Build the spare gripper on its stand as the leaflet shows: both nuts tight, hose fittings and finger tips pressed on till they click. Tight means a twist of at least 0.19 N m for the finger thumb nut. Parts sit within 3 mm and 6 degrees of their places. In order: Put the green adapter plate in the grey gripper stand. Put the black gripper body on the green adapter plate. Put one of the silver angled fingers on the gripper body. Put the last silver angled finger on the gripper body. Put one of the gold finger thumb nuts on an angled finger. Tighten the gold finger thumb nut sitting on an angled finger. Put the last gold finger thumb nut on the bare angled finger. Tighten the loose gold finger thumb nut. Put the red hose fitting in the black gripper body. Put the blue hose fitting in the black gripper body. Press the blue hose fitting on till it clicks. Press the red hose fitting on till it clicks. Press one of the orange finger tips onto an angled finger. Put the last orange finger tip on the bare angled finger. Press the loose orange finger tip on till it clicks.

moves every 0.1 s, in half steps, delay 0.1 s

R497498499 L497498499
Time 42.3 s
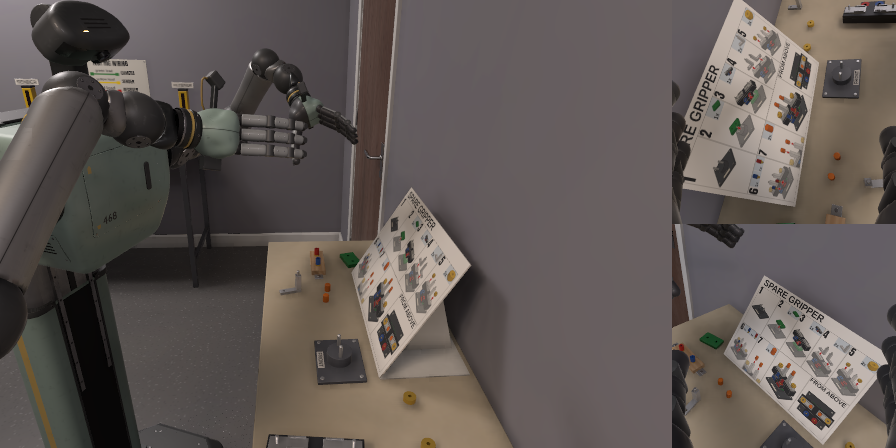C524 R474548447572529563569472434126t500425645i523574647m500574647r477574647e415563338 L497564514543556429411539476126t500576645i523426647m500426647r477426647e426570607

Ri500503499r500503499
Ri500511495r500511495
Ri500520489r500520489
Ri500519489r500519489
Ri500516489r500516489
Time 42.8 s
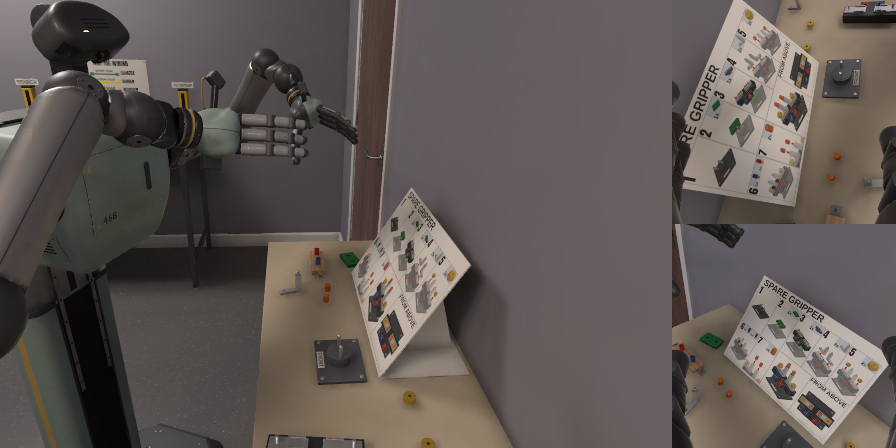C524 R474548447572529563569472434126t500425645i523588640m500574647r477588640e415563338 L497564514543556429411538476126t500576645i523426647m500426647r477426647e426570607

Ri500511491r500511491
Ri500507494r500507494
hold
hold
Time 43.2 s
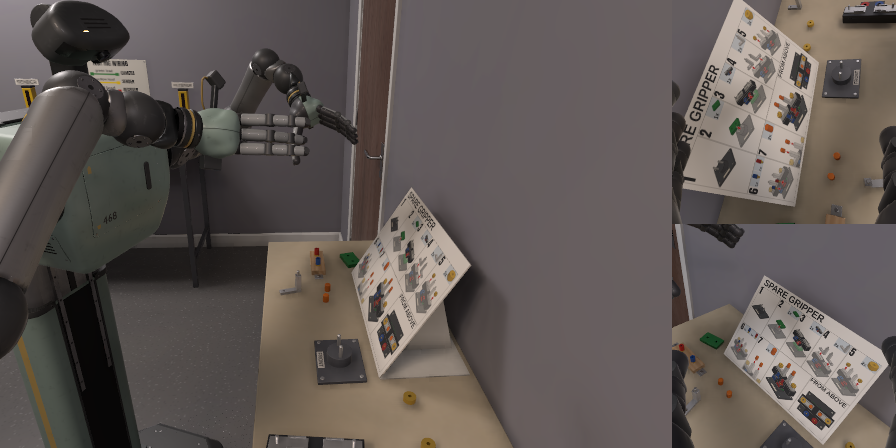C524 R474548447572529563569472434126t500424645i523601630m500574647r477601630e415563338 L497564514543556429411538476126t500576645i523426647m500426647r477426647e426570607

R496496497 L496494497
R496484497e499488498 L496484497e502484499
R496470497e500474500 L497470499e500470500
R496460500e500462500 L496458500e500458500
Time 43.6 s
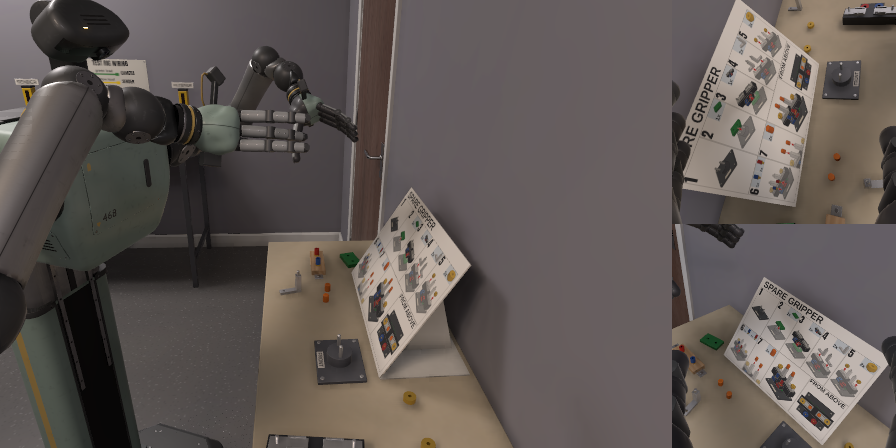C524 R474546446572529563569472434126t500424645i523602629m500574647r477602629e415562338 L497561514543556429411538476126t500576645i523426647m500426647r477426647e426568607

R496450500e501454502 L495450498e504452498
R497444499e503452501 L496444497e506448499
R496450497e501456502 L497450499e504452498
R496458497e500462500 L497458499e502458499
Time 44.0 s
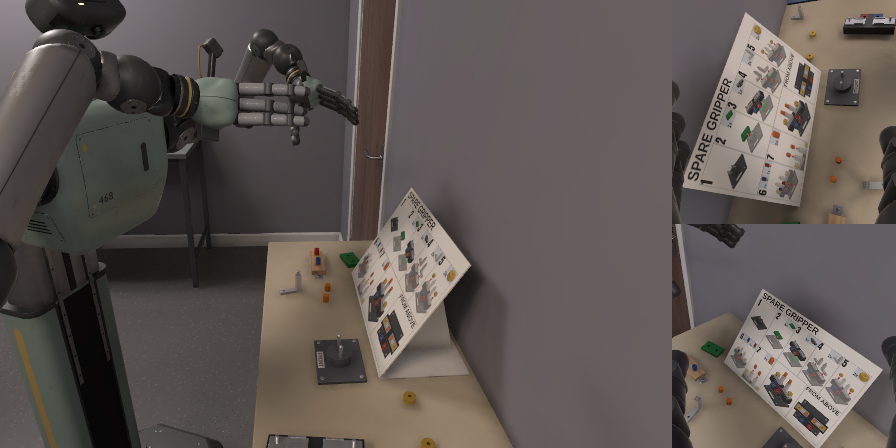C524 R474535447572529563569472434126t500424645i523602629m500574647r477602629e416552338 L497551514543556429411539476126t500576645i523426647m500426647r477426647e426559607

R496456497e500460500 L496458497e502456499
R497456499e500460500 L496456497e500456500
R497462499e500464500 L497460499e500460500
R496468497e500470500 L497466499e502466499
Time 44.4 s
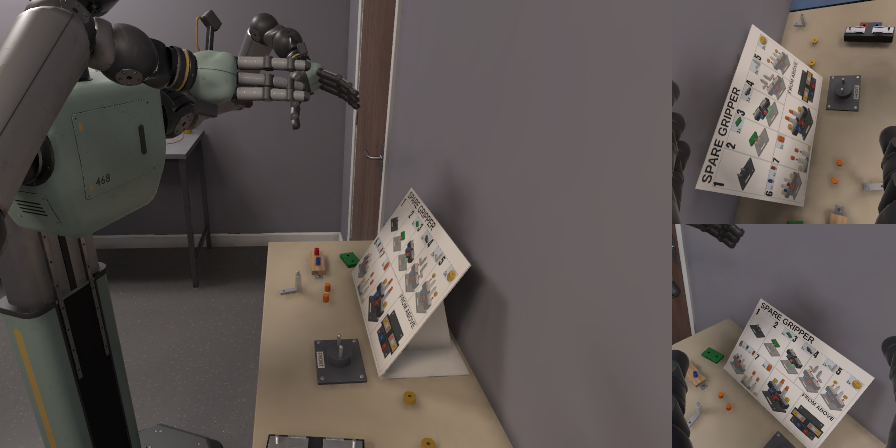C524 R474526447572529563569472434126t500424645i523602629m500574647r477602629e416542339 L497542514543556429411538476126t500576645i523426647m500426647r477426647e426549607

R496462497e500466500 L497460499e502462499
R496458497e500462500 L496458497e500458500
R496458500e500462500 L496460497e503456501
R496466500e499468498 L495466498e498464501
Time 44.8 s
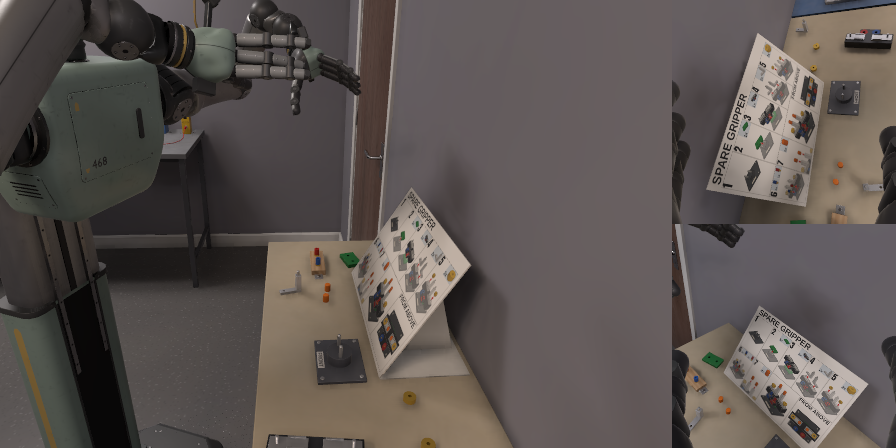C524 R474518446572529563569472434126t500424645i523602629m500574647r477602629e415534338 L497534514543556429411538476126t500576645i523426647m500426647r477426647e426541607

R497478499e496478497 L496476500e496472502
R496490497e499494498 L497490499
Re500500500
hold
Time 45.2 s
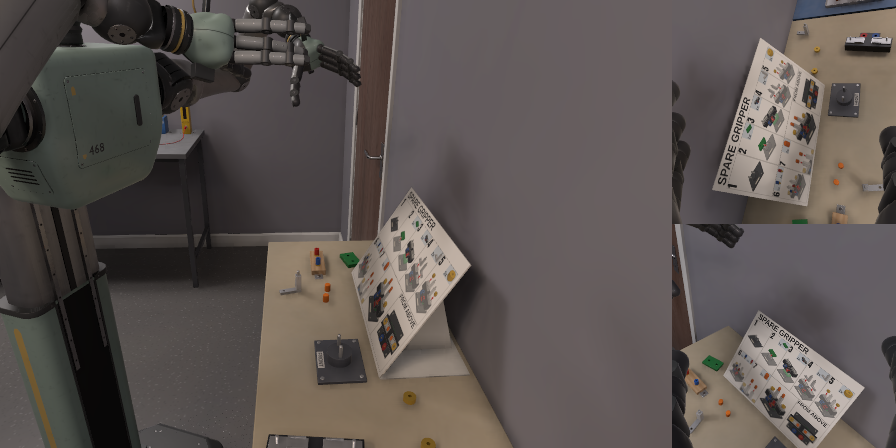C524 R474514447572529563569472434126t500424645i523602629m500574647r477602629e415529338 L497530514543556429411538476126t500576645i523426647m500426647r477426647e425536607

hold
hold
B500500501
B500500508
B499500518
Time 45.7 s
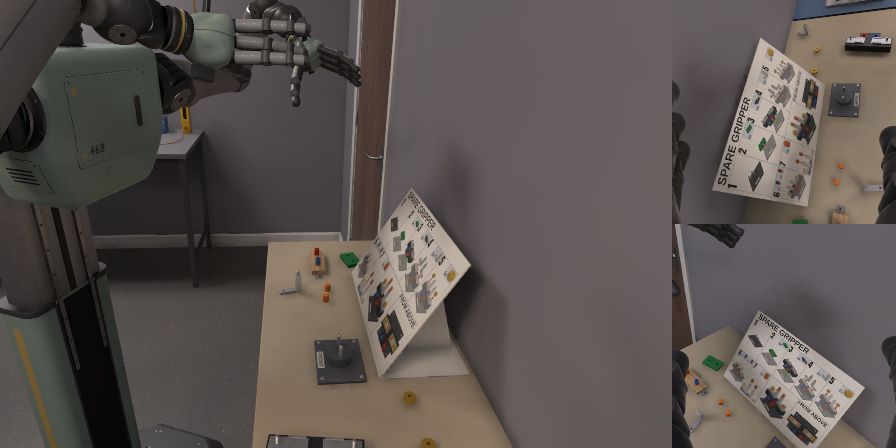C524 R474514447572529563569472434126t500424645i523602629m500574647r477602629e415529338 L497530514543556429411538476126t500576645i523426647m500426647r477426647e425536607

B499500530
B499500541
B499500551
B498500559
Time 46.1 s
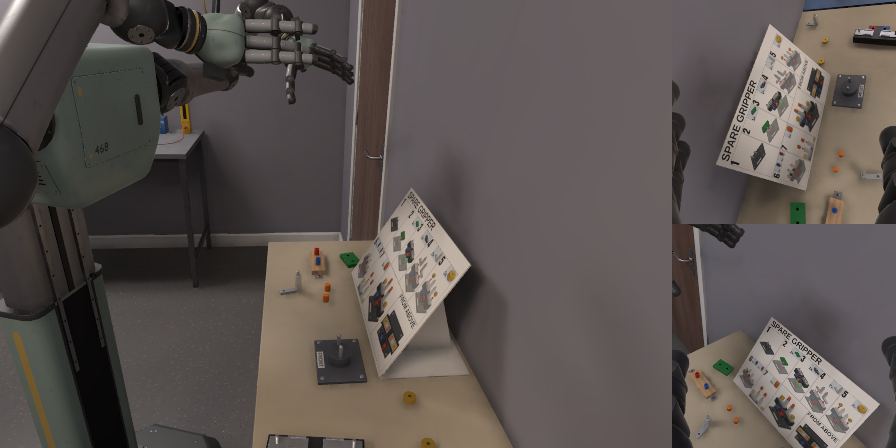C524 R476514456566529569575472440126t500424645i523602629m500574647r477602629e426529343 L493530524549556433413538469126t500576645i523426647m500426647r477426647e413536612

B498500566
B498500572
B498500575
B497500577
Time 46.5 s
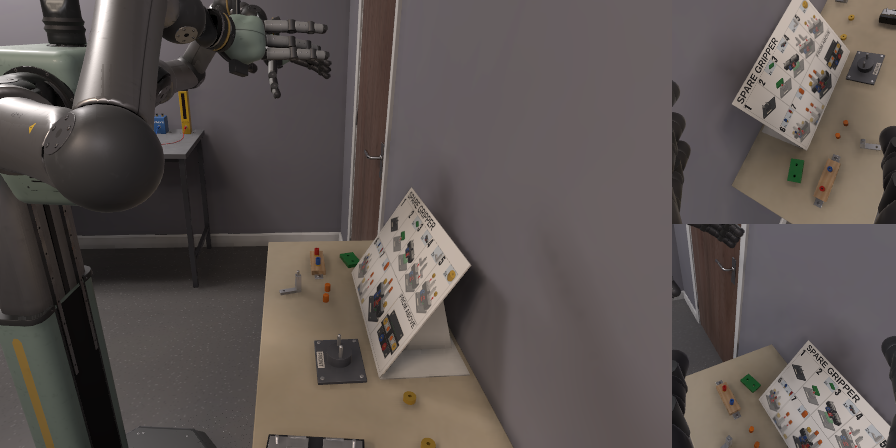C524 R476514478552529581585472456126t500424645i523602629m500574647r477602629e450529357 L479530549561556444421538452126t500576645i523426647m500426647r477426647e384536618

B497500578
B498500577
B498500572
B498500566
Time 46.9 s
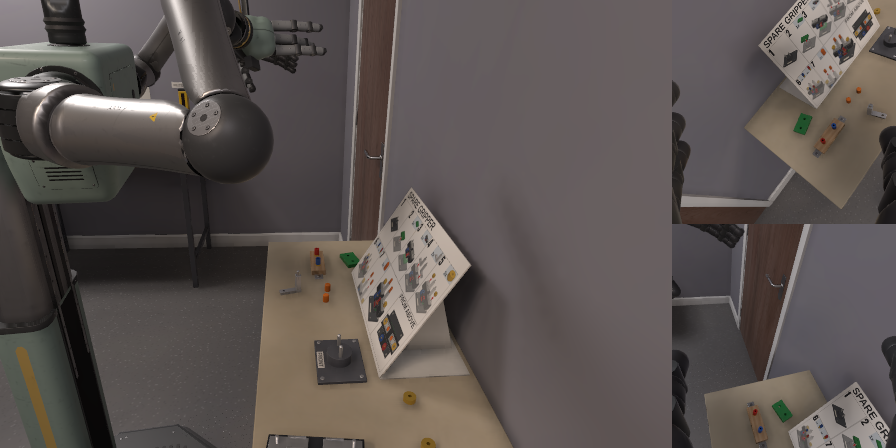C524 R470514503531529591593472477126t500424645i523602629m500574647r477602629e473529380 L457530573573556460434538435126t500576645i523426647m500426647r477426647e348536618

B498499560
B499499552
B499500543
B499500531
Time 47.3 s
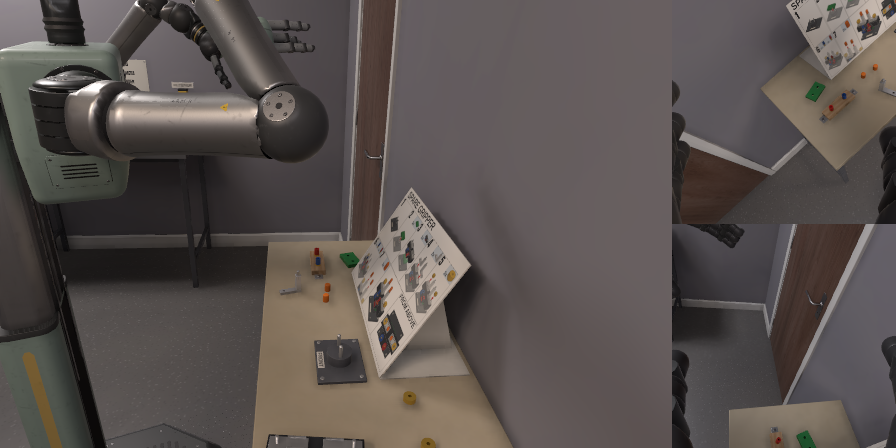C524 R462514522514529595596472494126t500424645i523602629m500574647r477602629e488529401 L436530588579556474447538424126t500576645i523426647m500426647r477426647e321536612

B499500520
B500500509
hold
hold
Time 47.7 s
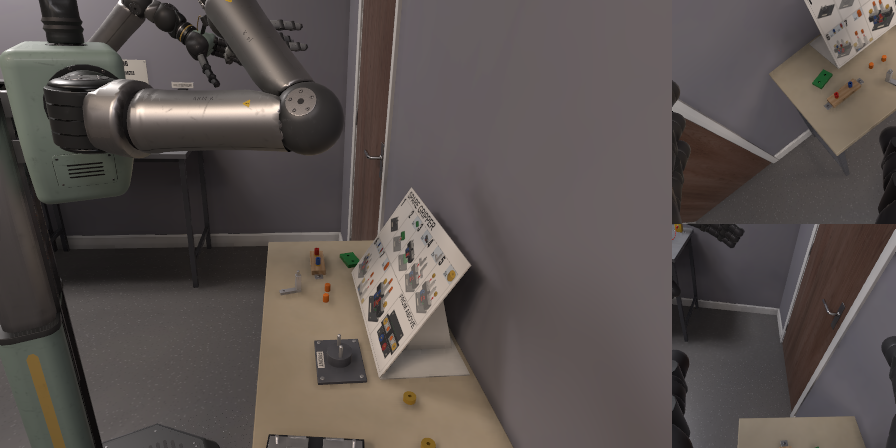C524 R458514528508529595596472501126t500424645i523602629m500574647r477602629e492529409 L428530592580556479453538421126t500576645i523426647m500426647r477426647e311536609

hold
hold
hold
hold
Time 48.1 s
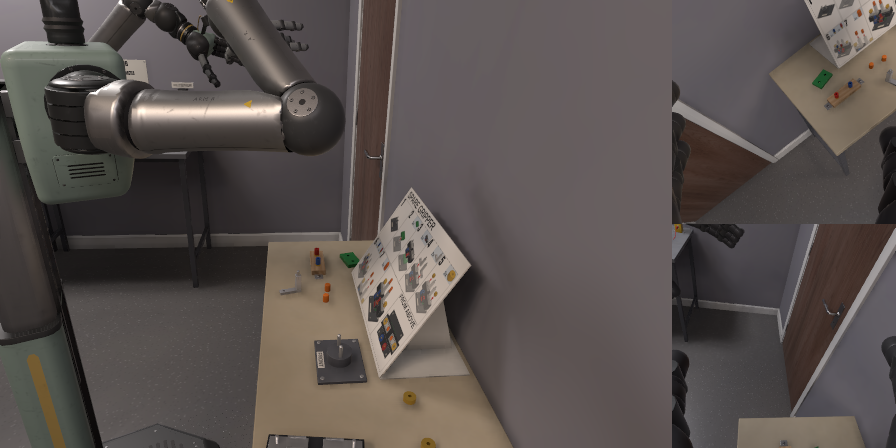C524 R459514528508529595596472501126t500424645i523602629m500574647r477602629e492529409 L428530592580556479453538421126t500576645i523426647m500426647r477426647e312536609

hold
R501500497500502504500
R503504501500502509500
R502506504498504514500
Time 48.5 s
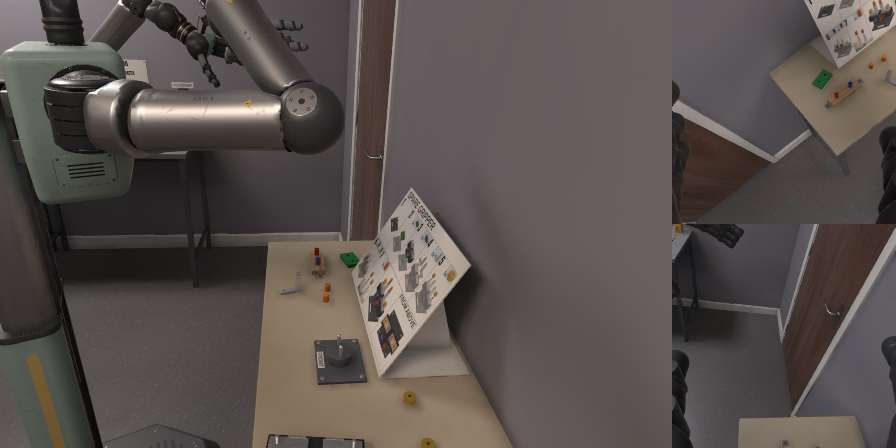C524 R459514528508529595596473500126t500424645i523602629m500574647r477602629e492529409 L428530592580556479453538421126t500576645i523426647m500426647r477426647e312536609

R503510505498506519500
R504512507498506521500e500500509
R505516511496508527500e503500505
R505518513496510531500e503498510
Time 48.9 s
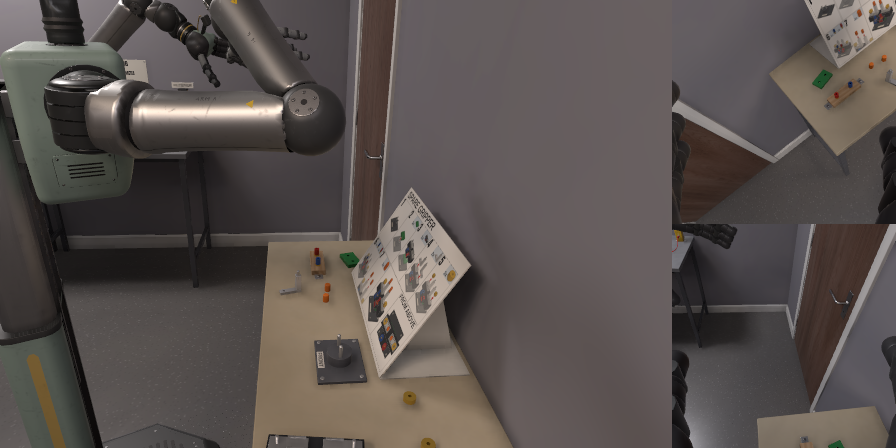C524 R460517530507531595599486497126t500424645i523602629m500574647r477602629e492529411 L428530592580556479453538421126t500576645i523426647m500426647r477426647e312536609

R506522515496512536500e503502514
R508526516496514540500e502504517
R509528518495518543500e503500519
R510532520494520546500e503500519
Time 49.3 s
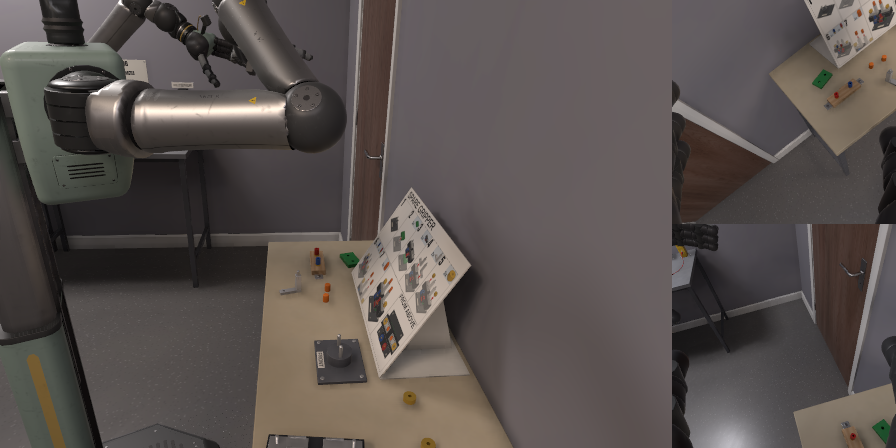C524 R461522534507537593598513488126t500424645i523602629m500574647r477602629e493529414 L428530592580556479453538421126t500576645i523426647m500426647r477426647e312536609

R508536520493522548500e504502521
R511538521493524553500e502500521
R511544521493526553500e502504521
R511548521492528554500e502502526
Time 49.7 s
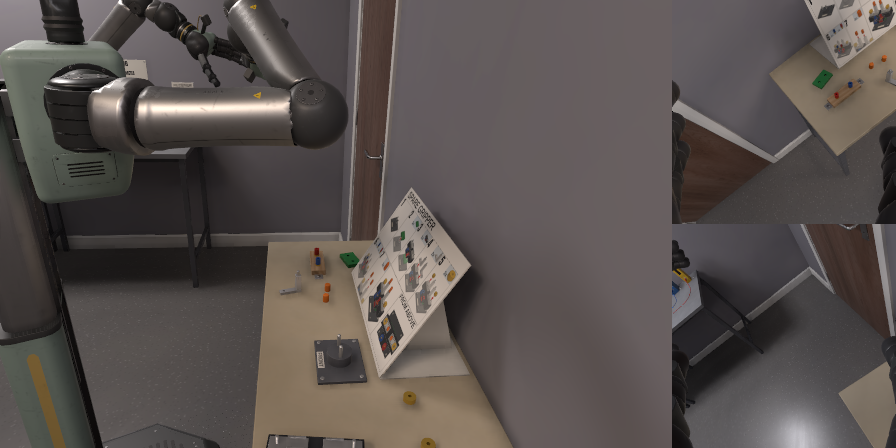C524 R464530539507544590584546471126t500424645i523602629m500574647r477602629e493529418 L428530592580556479453538421126t500576645i523426647m500426647r477426647e312536609

R514550522491532556500e502498521
R513556520491536556500e501498524
R513560520491540556500e501500529
R515562520490542559500e501504529
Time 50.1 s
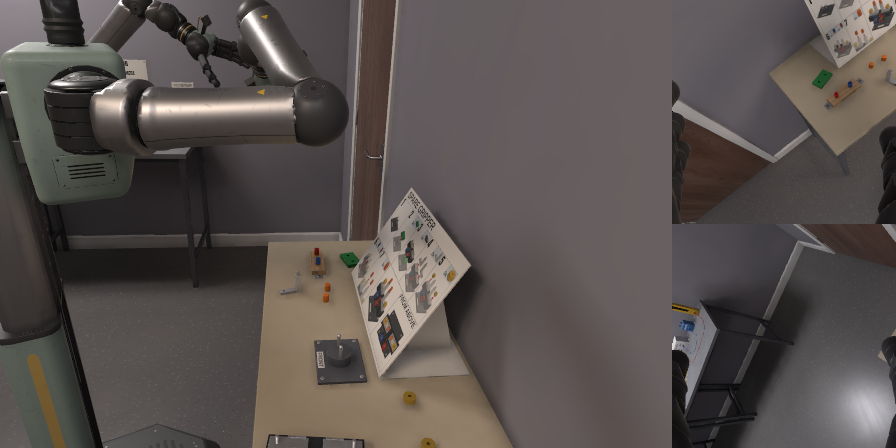C524 R467542545507553585549572451126t500424645i523602629m500574647r477602629e494529423 L428530592580556479453538421126t500576645i523426647m500426647r477426647e312536609

R515566517489544557500e500502527
R516568514491548556500e500500527
R517570511490550555500e499498530
R518572509489552553500e499500532
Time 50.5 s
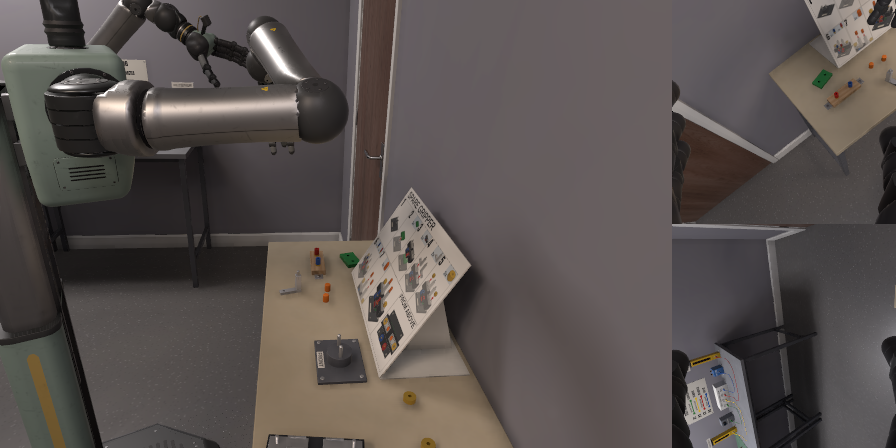C524 R470557549509563577495578437126t500424645i523602629m500574647r477602629e494529429 L428530592580556479453538421126t500576645i523426647m500426647r477426647e312536609

R519574506490554550500e499506532
R520570503492556547500e498500528
R521574501492558545500e498498530
R521574496492560542500e496498527
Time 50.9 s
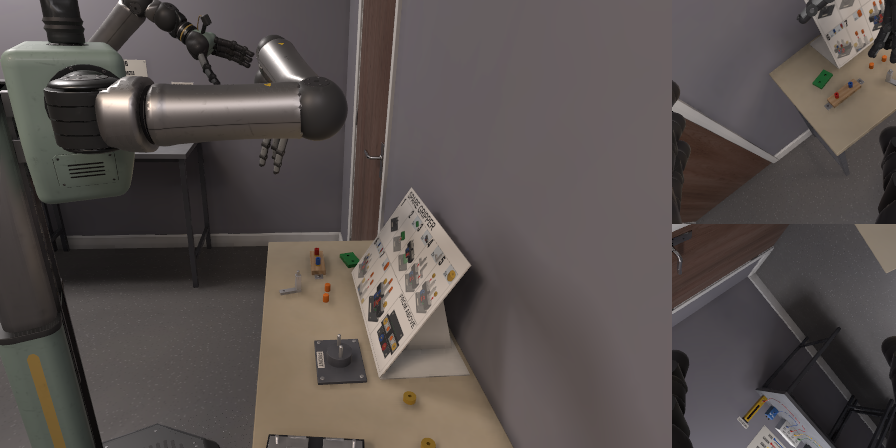C524 R475574552513573567443561445126t500424645i523602629m500574647r477602629e494530435 L428530592580556479453538421126t500576645i523426647m500426647r477426647e312535609

R521570494495562539500e496498527
R524570490495562534500e496502531
R526568489496560531500e496504531
R527562486497560529500e495500530
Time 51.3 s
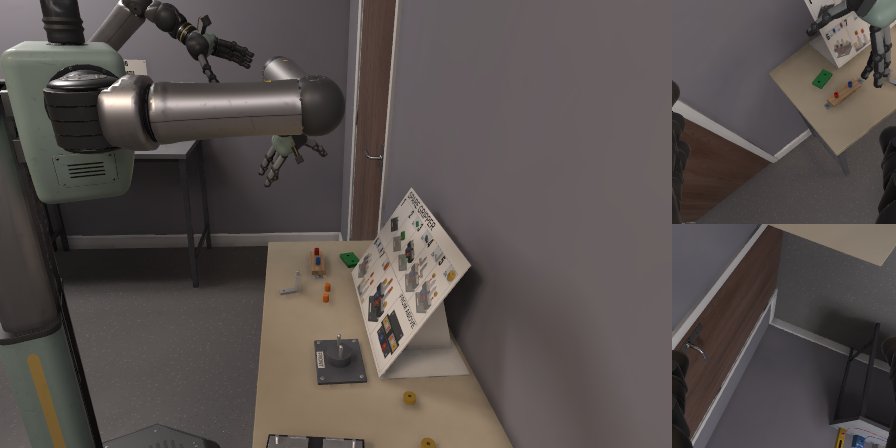C524 R480591551519581556410537477126t500424645i523602629m500574647r477602629e493530441 L428530592580556479453538421126t500576645i523426647m500426647r477426647e312536609

R528560484498560526500e494500528
R528558481500558522500e496500522
R528552479500556518500e495498525
R527552477501556515500e494500528
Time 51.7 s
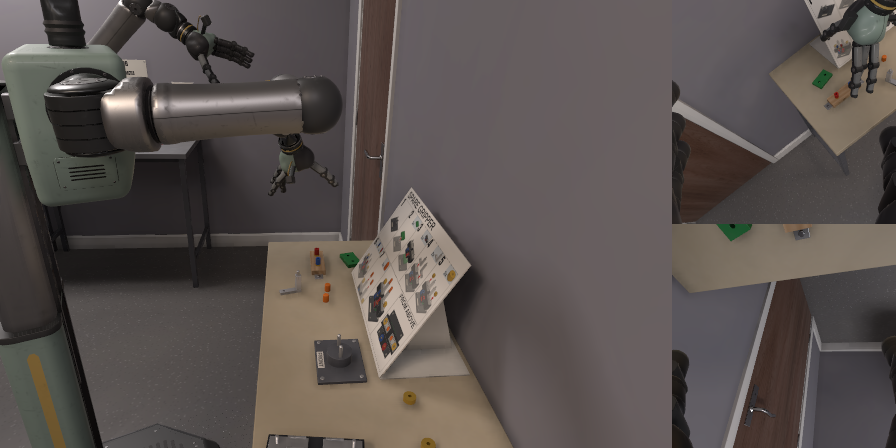C524 R486604548525586545404518520126t500424645i523602629m500574647r477602629e492530446 L428530592580556479453538421126t500576645i523426647m500426647r477426647e312536609

R529548478502554513500e493502526
R529540478505550511500e497500520
R527536477505548509500e495500521
R527532477505544506500e496502518
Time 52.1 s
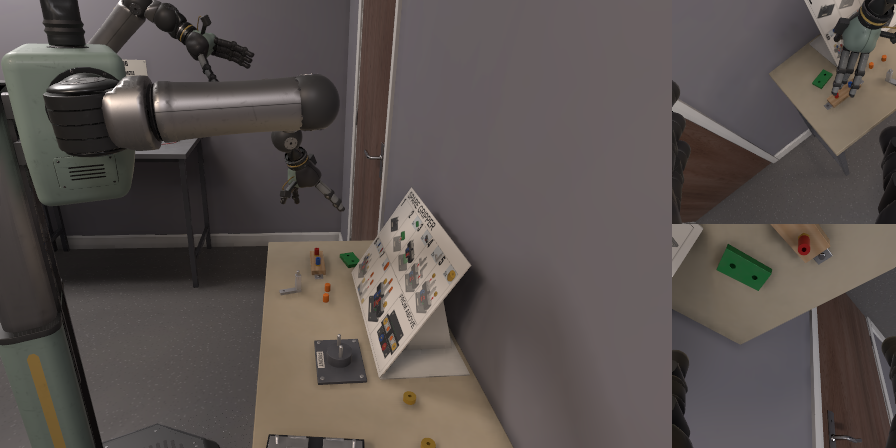C524 R493615543532588534418508557126t500424645i523602629m500574647r477602629e491530451 L428530592580556479453538421126t500576645i523426647m500426647r477426647e312536609

R525530478505540504500e495504516
R524524481506536504500e497502515
R521524480505534502500e496502518
R520518483504530500500e494500514
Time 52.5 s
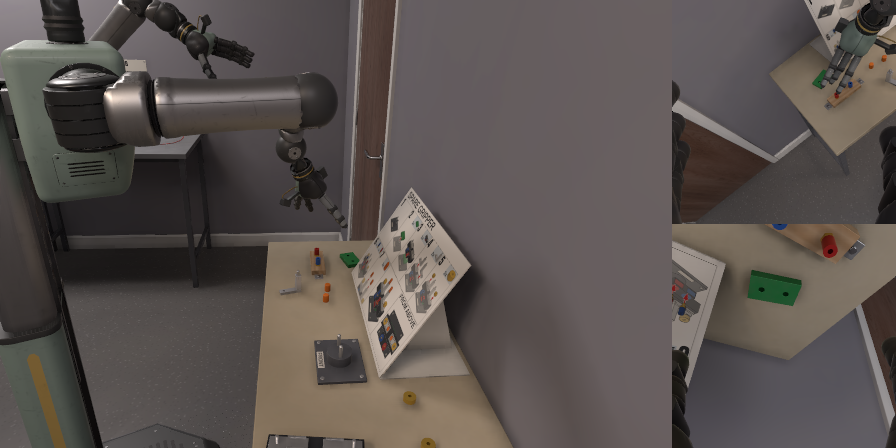C524 R499622539538589526440502580126t500424645i523602629m500574647r477602629e490530454 L428530592580556479453538421126t500576645i523426647m500426647r477426647e312536609

R517512485504526500500e495500512
R515512486504522500500e497502511
R513510486504518500500e497500508
R511504490504512500500e499498507
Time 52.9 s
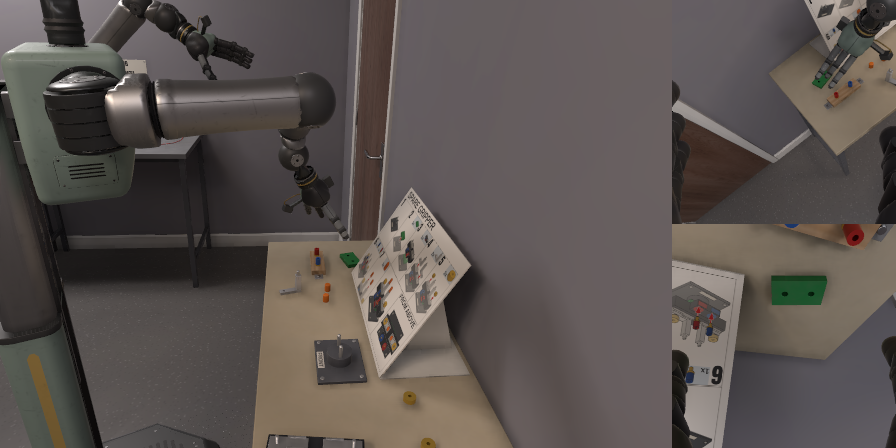C524 R503626536543588521457500590126t500424645i523602629m500574647r477602629e489530456 L428530592580556479453538421126t500576645i523426647m500426647r477426647e312536609

R504506491502508499500e498504505
R502498495502506499500e498500505
R501498497
hold
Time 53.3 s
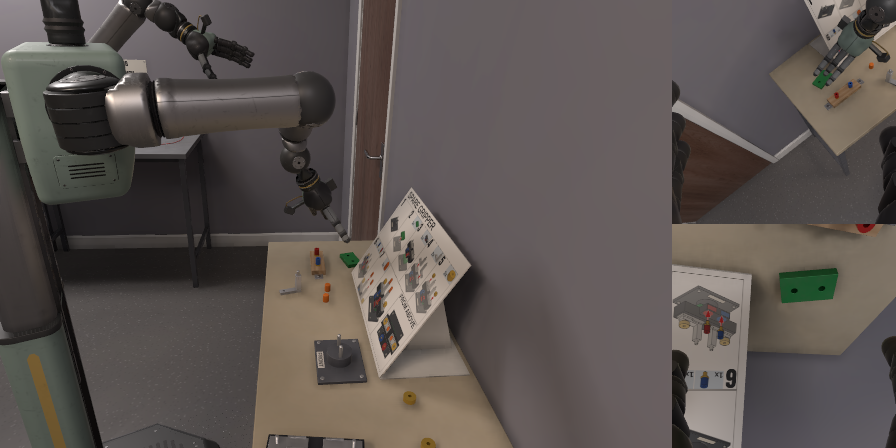C524 R505627535545587519464498593126t500424645i523602629m500574647r477602629e489529457 L428530592580556479453538421126t500576645i523426647m500426647r477426647e312536609

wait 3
R498498496
R497496495
hold
hold
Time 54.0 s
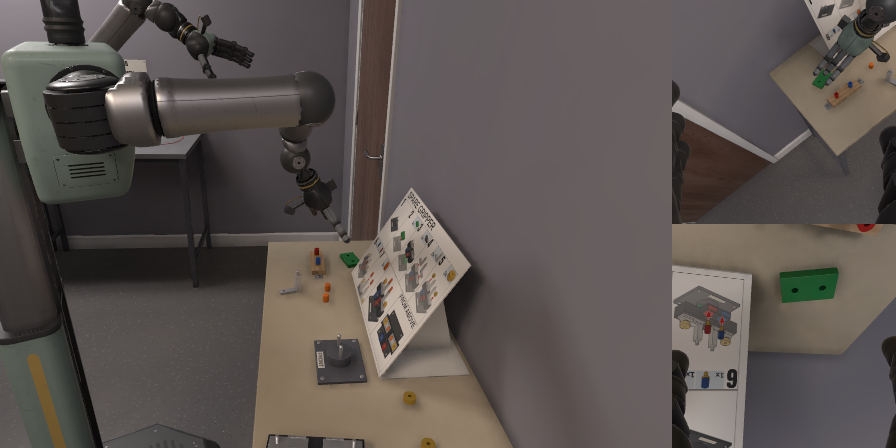C524 R505627535545587519464498593126t500424645i523602629m500574647r477602629e489529457 L428530592580556479453538421126t500576645i523426647m500426647r477426647e312536609

hold
R479492477503500501500t500503500m500497500
R456488453504498503500t500507500m500494500
R441490434504498503500t500509500m500491500
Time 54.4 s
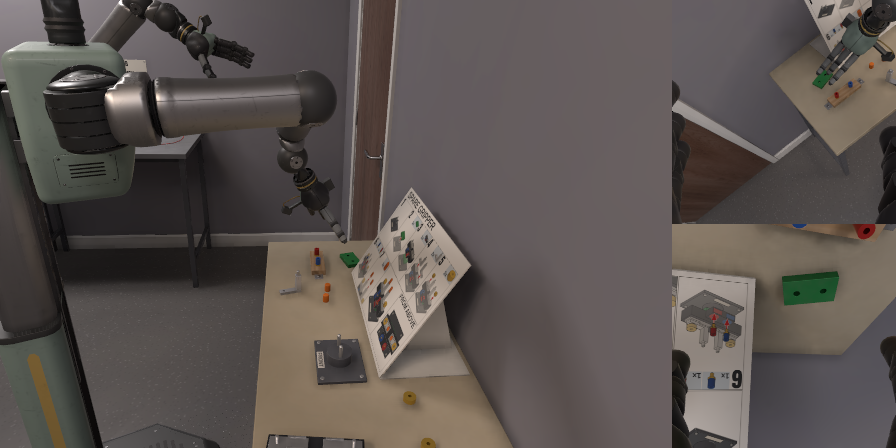C524 R502626532544587520464497593126t500426645i523602629m500572647r477602629e489529455 L428530592580556479453538421126t500576645i523426647m500426647r477426647e312536609

R436500427504498503500t500510500m500490500e511498461
R442518440t500509500m500490500e507508478
R461534464503500501500t500508499m500490499e502518490
R504542512t500506499m500491499
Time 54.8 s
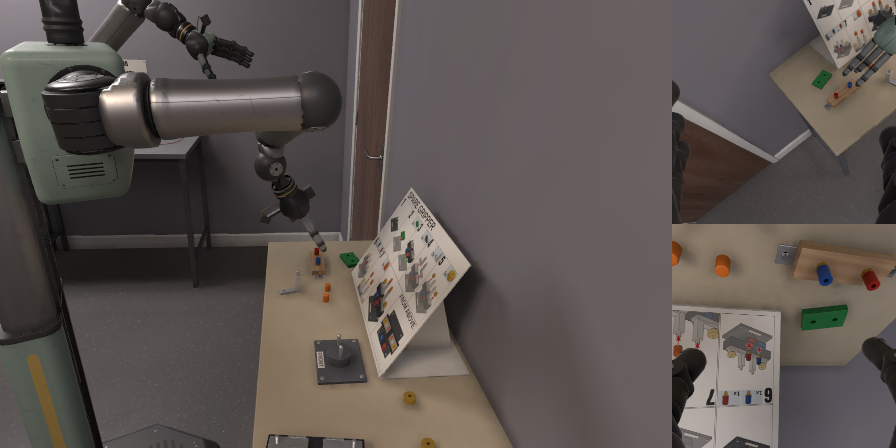C524 R489628519543587523463494593103t500438646i523602629m500559647r477602629e492529446 L428530592580556479453539421126t500576645i523426647m500426647r477426647e312536609

R543542550t500506500m500496500
R562540569497500499500t500507500m500497500
R565536570497500499500t500506501i500498502m500483500r500498502
R564534568497500499500t500497500i500501500m500498500r500501500e480524557
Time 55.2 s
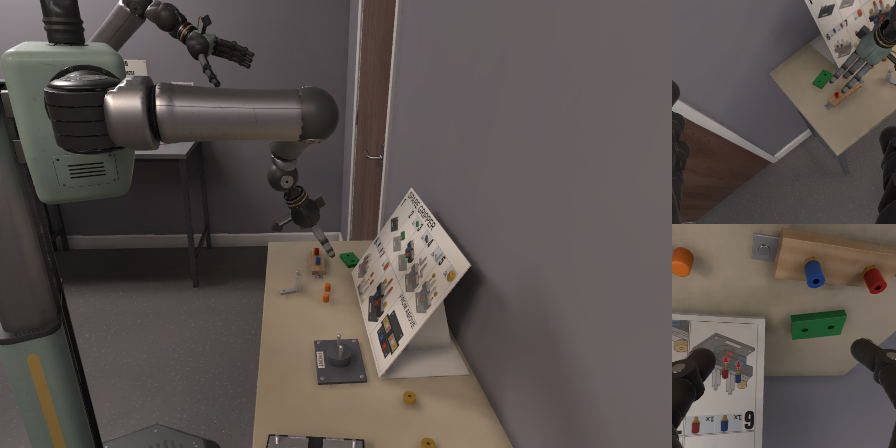C524 R499637530543588522463495593089t500445645i523602629m500552647r477602629e491535452 L428530592580556479453538421126t500576645i523426647m500426647r477426647e312536609

R563536566496500497500t500499500
R561540566498500496500t500501499m500505500
R555546559499500498500t500504499m500503500
R542548543499500498500m500502500
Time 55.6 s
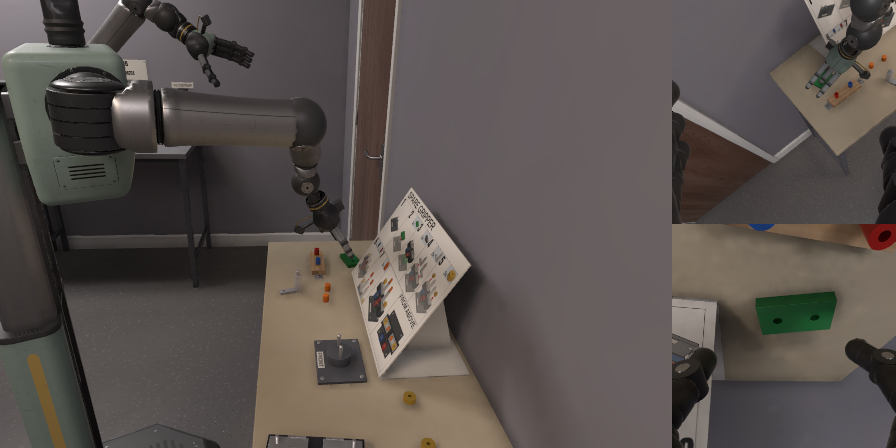C524 R512647544544588519464498593086t500445645i523603629m500549647r477603629e485542465 L428530592580556479453538421126t500576645i523426647m500426647r477426647e312536609

R523540524
R509524509
hold
hold
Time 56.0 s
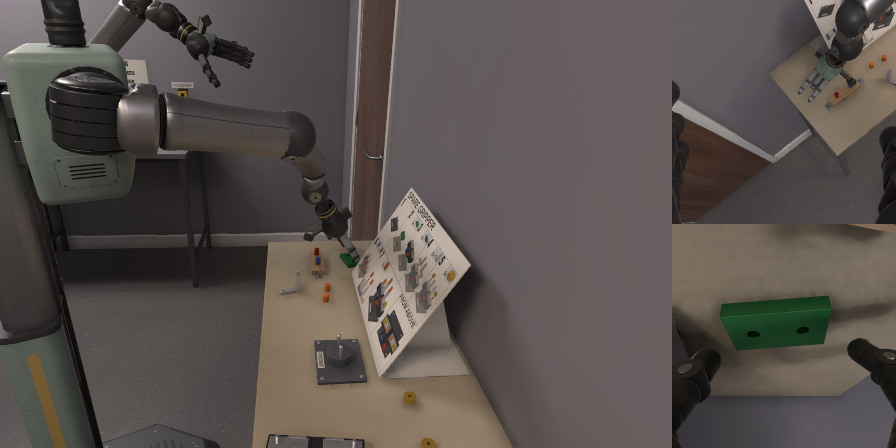C524 R517654550545588519464498593085t500448645i523603629m500551647r477603629e480550472 L428530592580556479453538421126t500576645i523426647m500426647r477426647e312536609

hold
R503514496
R506528495t500501500m500498500e488516508
R502528495501500502500t500505500m500495500
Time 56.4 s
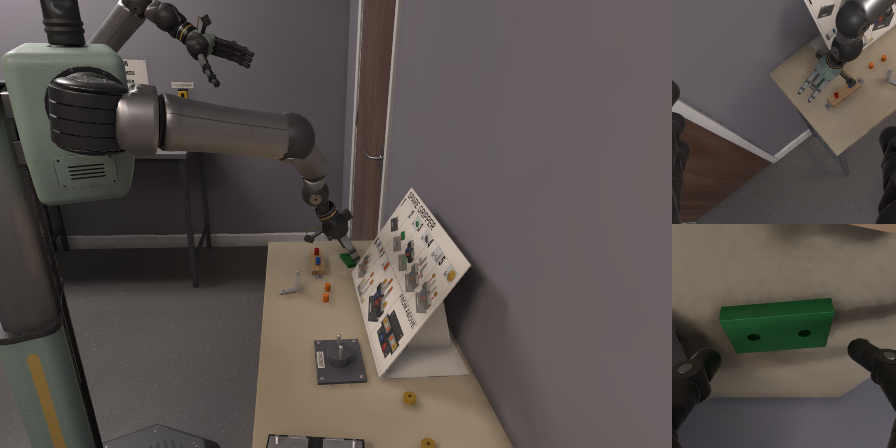C524 R517657549545587519464498593085t500448645i523603629m500551647r477603629e480551472 L428530592580556479453538421126t500576645i523426647m500426647r477426647e312536609

R500516496t500508500m500492500
R498508496t500511500m500490500
Rm500490500
Rt500509500m500501500
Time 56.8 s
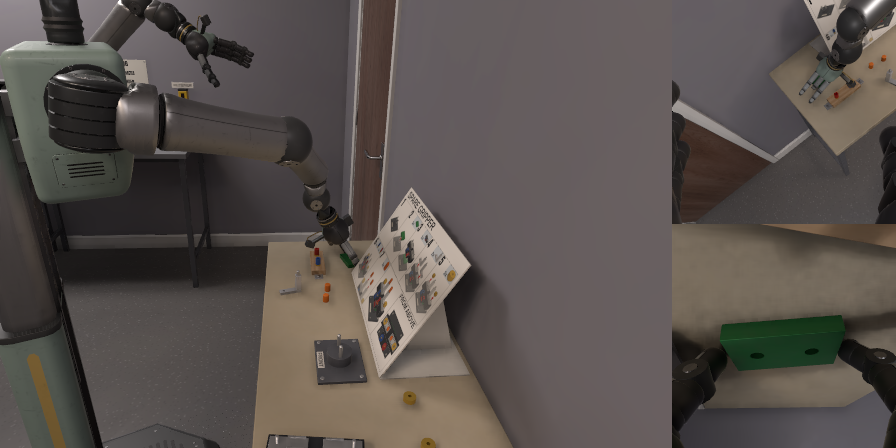C524 R518659549545588519464498593072t500453645i523603629m500542647r477603629e479553473 L428530592580556479453539421126t500576645i523426647m500426647r477426647e312536609

Rt500497500m500499500
Rt500513500i500497502m500476496r500497502
Rt500529495i500494505m500453484r500494505
Rt500542489i500494505m500444473r500494505
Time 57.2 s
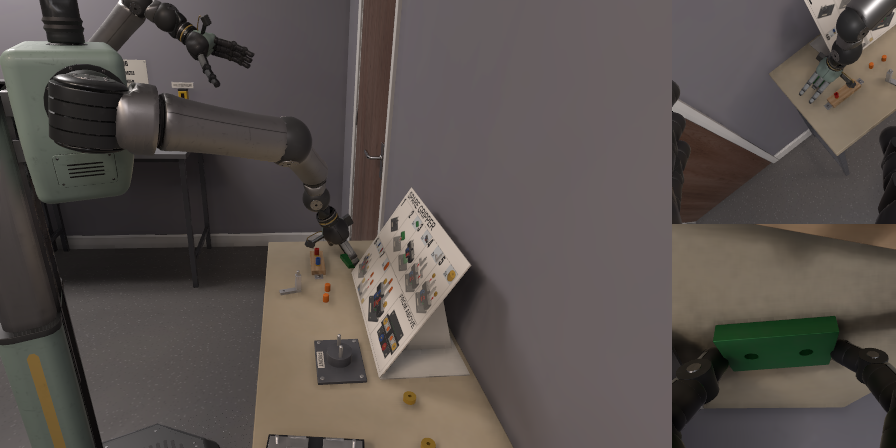C524 R518659549545588518464499593067t500453645i523601631m500537646r477601631e478553474 L428530592580556479453538421126t500576645i523426647m500426647r477426647e312536609

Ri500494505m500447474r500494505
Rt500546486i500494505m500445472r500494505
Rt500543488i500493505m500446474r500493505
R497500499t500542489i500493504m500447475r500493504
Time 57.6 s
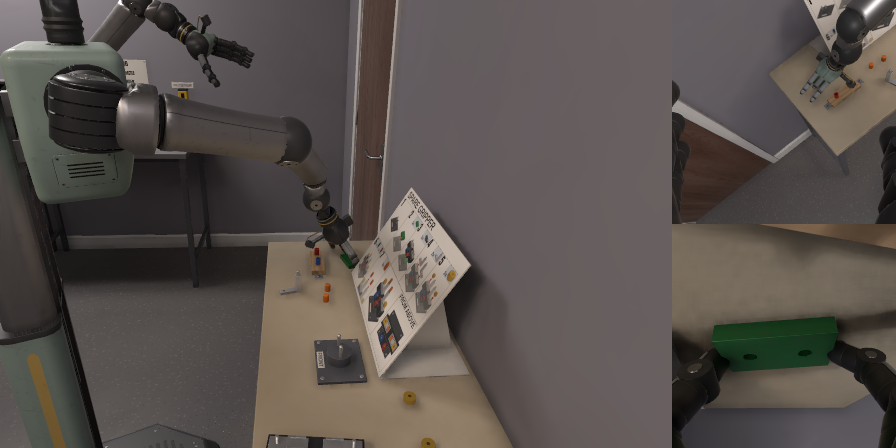C524 R518659549545588518464499593064t500454644i523594636m500536646r477594636e478553474 L428530592580556479453538421126t500576645i523426647m500426647r477426647e312536609

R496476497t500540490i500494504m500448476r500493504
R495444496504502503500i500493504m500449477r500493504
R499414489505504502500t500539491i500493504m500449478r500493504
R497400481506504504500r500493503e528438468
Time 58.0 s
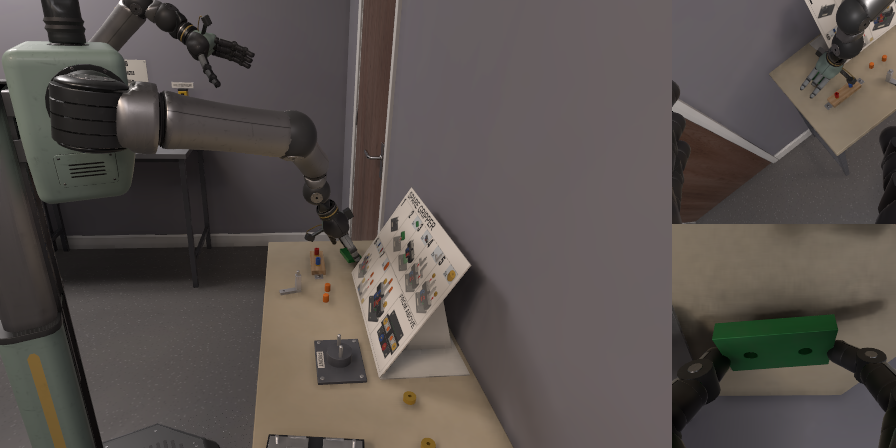C524 R517652549544588519465497594049t500460644i523585642m500527645r477585642e480549472 L428530592580556479453538421126t500576645i523426647m500426647r477426647e312536609

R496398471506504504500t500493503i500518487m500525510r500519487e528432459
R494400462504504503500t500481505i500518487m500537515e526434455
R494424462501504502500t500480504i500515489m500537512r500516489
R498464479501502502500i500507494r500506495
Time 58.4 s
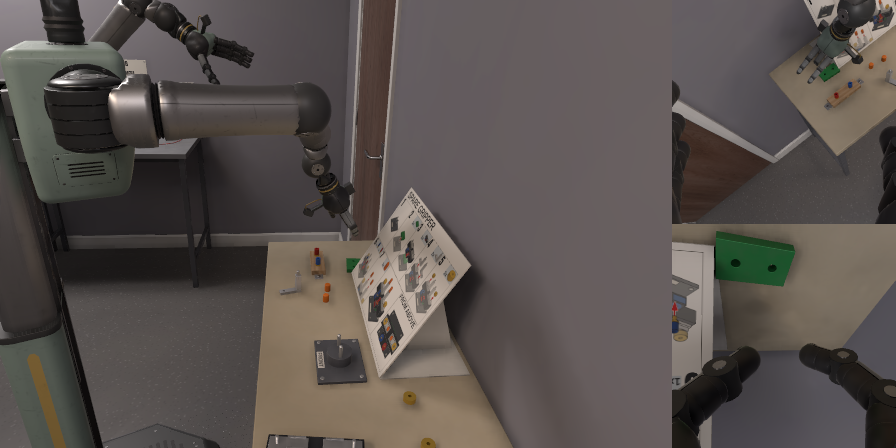C524 R517630543543588522468493594034t500472643i523598633m500524645r477599632e487535461 L428530592580556479453539421126t500576645i523426647m500426647r477426647e312536609

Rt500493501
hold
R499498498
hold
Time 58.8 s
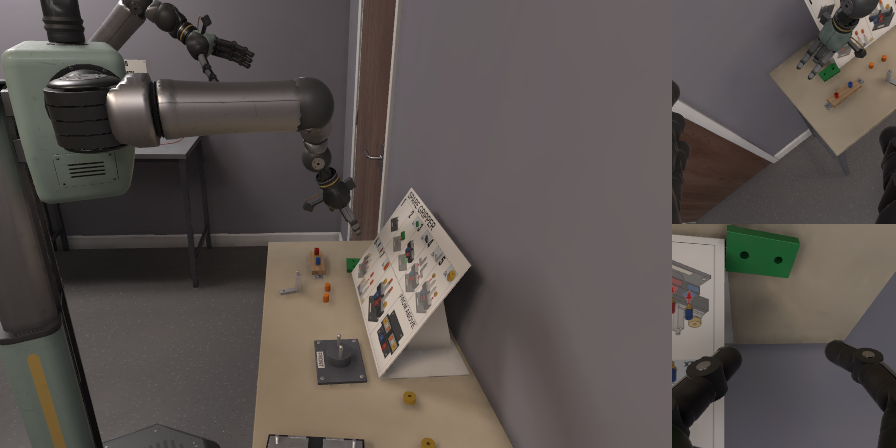C524 R517628542543588521468492594056t500462645i523602629m500536646r477602629e488532458 L428530592580556479453538421126t500576645i523426647m500426647r477426647e312536609

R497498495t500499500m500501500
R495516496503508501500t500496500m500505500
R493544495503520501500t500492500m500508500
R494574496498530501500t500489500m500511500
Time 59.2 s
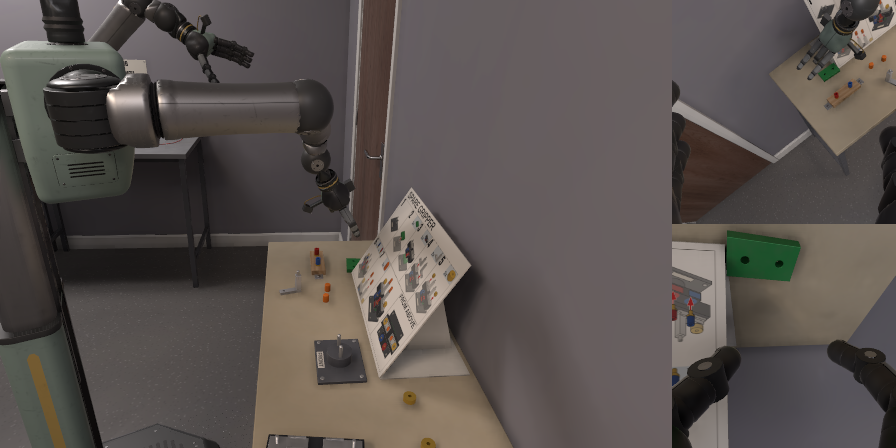C524 R516631541543588520472491596060t500460645i523603629m500538647r477603629e488533459 L428530592580556479453539421126t500576645i523426647m500426647r477426647e312536609

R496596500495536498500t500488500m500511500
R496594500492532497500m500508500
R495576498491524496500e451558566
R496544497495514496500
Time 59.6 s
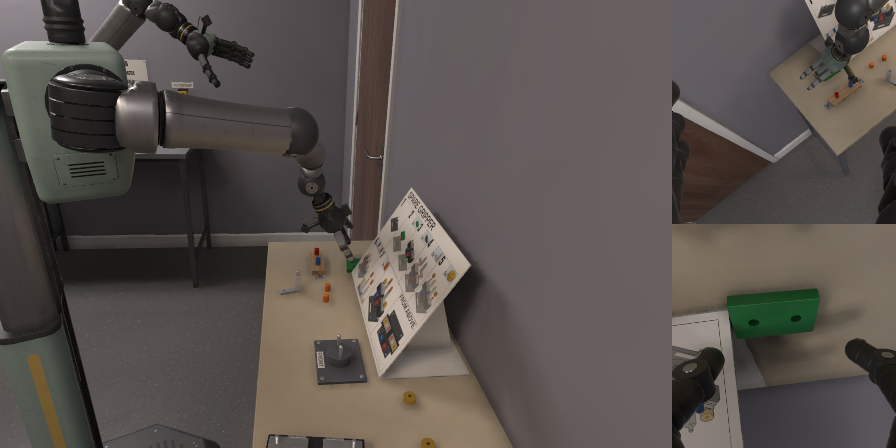C524 R515650541547588505496496600083t500449645i523603629m500550647r477603629e481548471 L428530593580556479453538421126t500576645i523426647m500426647r477426647e312536609

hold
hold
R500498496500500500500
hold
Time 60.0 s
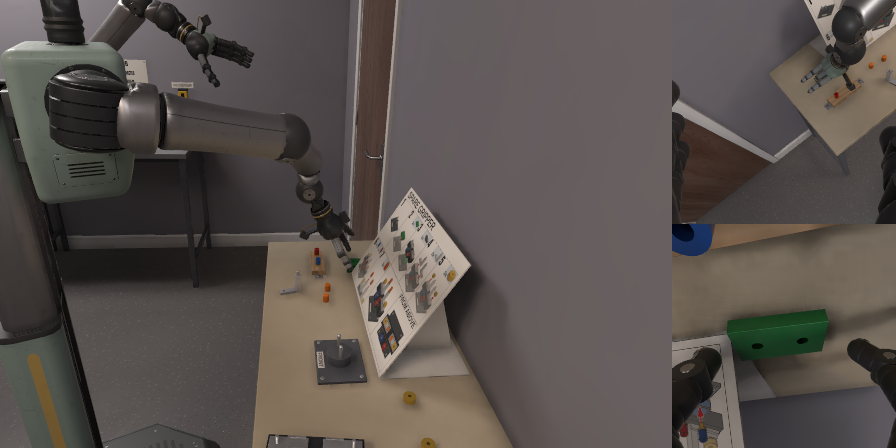C524 R515654541548588502500498600085t500448645i523603629m500551647r477603629e477552475 L428530592580556479453539421126t500576645i523426647m500426647r477426647e312536609

hold
R499510498
R500524496498500501500t500503500m500499500
R499528494t500507500m500496500
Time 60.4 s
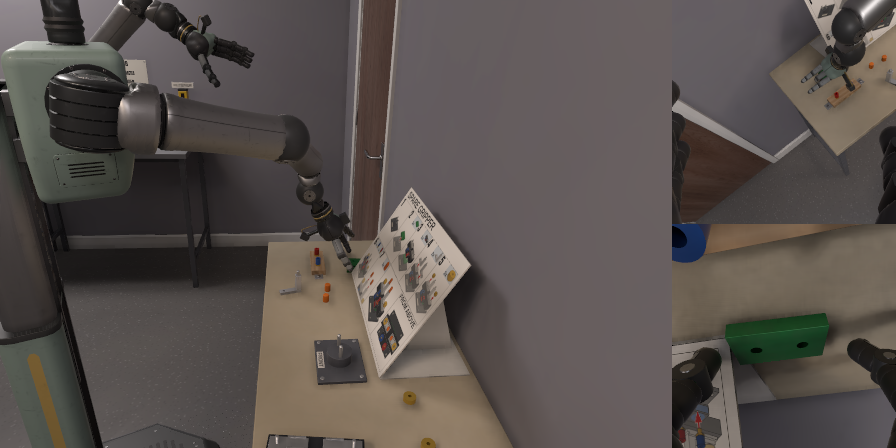C524 R515656541548588502500498600085t500448645i523603629m500551647r477603629e477552476 L428530592580556479453538421126t500576645i523426647m500426647r477426647e312536609

R500522496t500510500m500492500
R501512497t500511500m500490500
Rm500489500
Rm500495500
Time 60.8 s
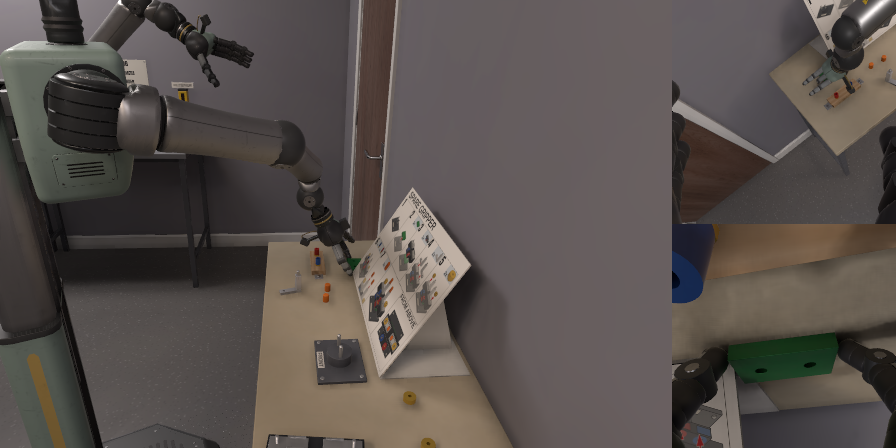C524 R515659540548588500500500600071t500453645i523603629m500542647r477603629e475556477 L428530592580556479453539421126t500576645i523426647m500426647r477426647e312536609

Rt500501500
Rt500516499i500497503m500473495r500498502
Rt500532494i500495504m500452483r500495504
R498504501t500542488i500494505m500444473r500492506
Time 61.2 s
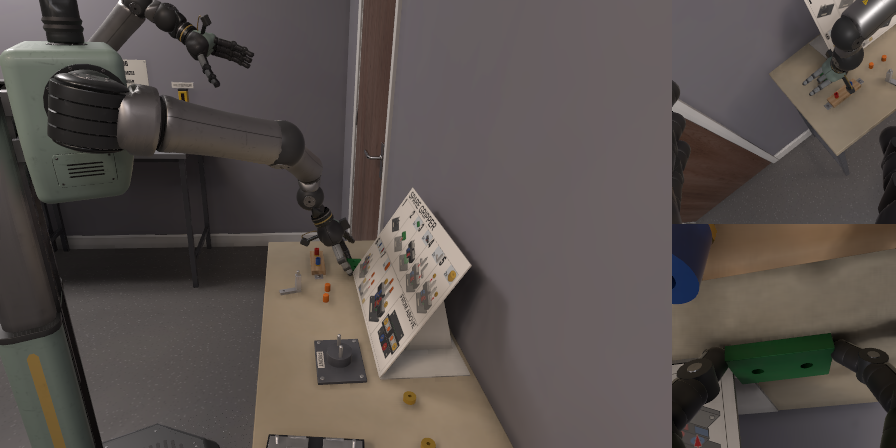C524 R515659540548588500500500600066t500453645i523601630m500538646r477602630e474556478 L428530592580556479453538421126t500576645i523426647m500426647r477426647e312536609

R496502506t500543488i500494505m500447474r500494505
R492500511t500545487i500494505m500445473r500494505
R488494515t500543488i500493505r500493505
R482486514t500542488i500493504m500446474r500494504
